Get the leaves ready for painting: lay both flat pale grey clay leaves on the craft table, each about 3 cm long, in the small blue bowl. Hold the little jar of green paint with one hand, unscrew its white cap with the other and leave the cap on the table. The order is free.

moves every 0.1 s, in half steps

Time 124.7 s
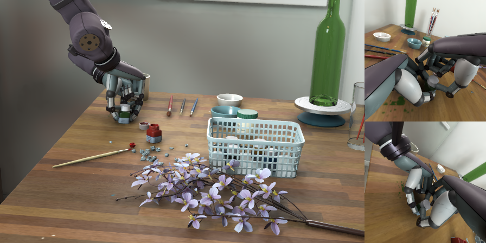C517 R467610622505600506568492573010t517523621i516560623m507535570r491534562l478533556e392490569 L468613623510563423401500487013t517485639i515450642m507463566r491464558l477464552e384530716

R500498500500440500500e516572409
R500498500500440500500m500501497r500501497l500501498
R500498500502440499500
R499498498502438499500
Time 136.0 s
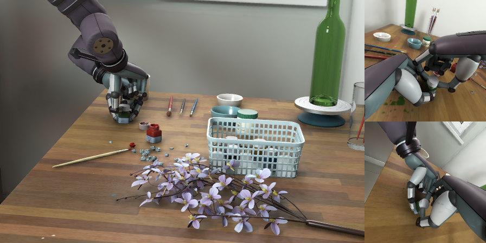C517 R467610621504600507547492588011t518523621i516561623m507536567r491535559l478535553e393498557 L468613623511563423401500487014t516485639i514451642m507463566r491464558l477464552e384529716

R499498498500452500500t498506498m500501498l499501499
R499498498500450500500i501492496
R498498501500448500500t496506498
R498498501501450502500
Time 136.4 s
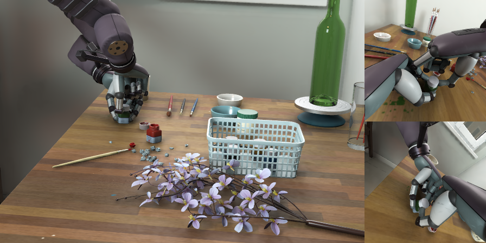C517 R467610621502600507521492597010t519524621i516561623m507537566r491536558l477535552e396508551 L468613622511563423401500486014t517486639i515451642m507463566r491464558l477464552e384530716

R498498501501452502500 Lt499468491i506530483
R498500501500458500500
R496500502500466500500
R496500502500474500500
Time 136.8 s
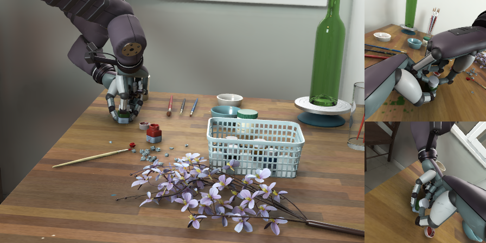C517 R467610621500600508500492600010t520524621i516561623m507537566r491536558l477535552e398516550 L468613622511563423401500486014t518486639i515451641m507463566r491464558l477464552e384530716

R496498502500482500500
Rt494505499i502492496
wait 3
R496498502t493505498 Lt497467491i506529484
R496496502
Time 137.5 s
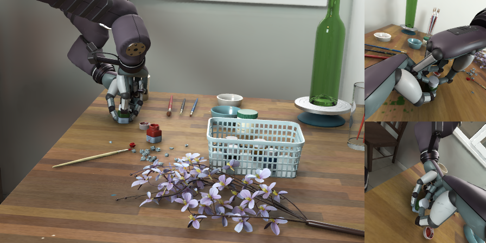C517 R467610621499600508495492600010t520524621i516561623m507537566r491536558l477535552e399518550 L468613622511563423401500486014t518486639i515451641m507463566r491464558l477464552e383530716

R496492502
R496490500
hold
R496492502
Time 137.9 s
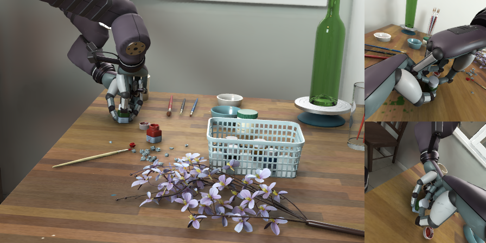C517 R467609621499600508495492600010t520524621i516561623m507537566r491536558l477535552e399517550 L468613622511563423401500486014t518486639i515452641m507463566r491464558l477464552e383530716

Rt493505498i502491495
hold
hold
Li506531483
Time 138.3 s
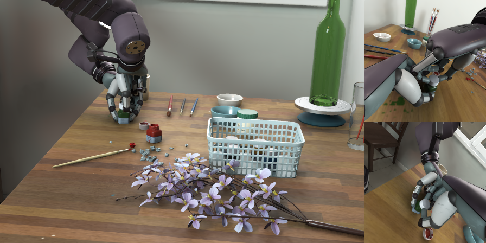C517 R467609621499600508494492600010t513524621i516561622m507537566r491536558l477535552e399517550 L468613622510563423401500487014t514485639i514451642m507463566r491464558l477464552e384529716

hold
hold
hold
R497492499
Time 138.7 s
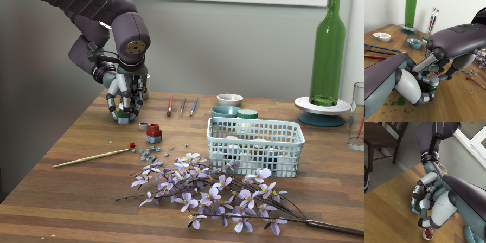C517 R467609621499600508494492600010t513524621i516561622m507537566r491536558l477535552e399517550 L468613623510563423401500487014t514485639i515450642m507463566r491464558l477464552e384529716

R497486499
R497478499t501505499i501492496
R498474496500502500500
R496470484500508500500
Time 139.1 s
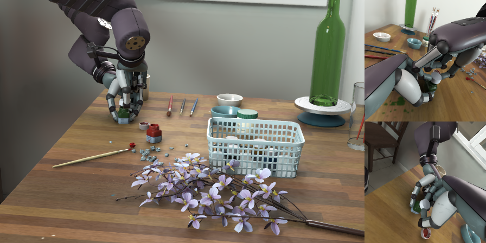C517 R467606621500600508494492600011t513523622i516560622m507537566r491536558l477535552e399516550 L468613623510563423401500487014t513485639i515450642m507463566r491464558l477464552e384529716

R495472464500518500500
R492478446500528500500 Lt503469492
R490488433500534500500
R491494426500538500500
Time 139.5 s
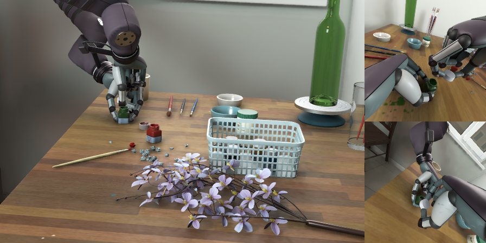C517 R466603612501600508509492599011t513523622i516560622m507537566r491536558l477535552e394510546 L468613623510563423401500487014t513485639i515450642m507463566r491464558l477464552e384529716

R490498424500540500500
R490504424498540501500 Lt504469492
R489514431498540501500
R493534452498536501500t502506498
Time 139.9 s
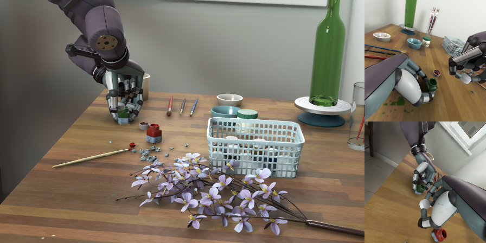C517 R465604600502600507531493595011t513523622i516560622m507537566r491536558l477535552e387504540 L468613623510563423401500487014t514485639i515450642m507463566r491464558l477464552e384529716

R495554473500534500500
R497562490
R497560499499512498500
R498548501 Lt505468492
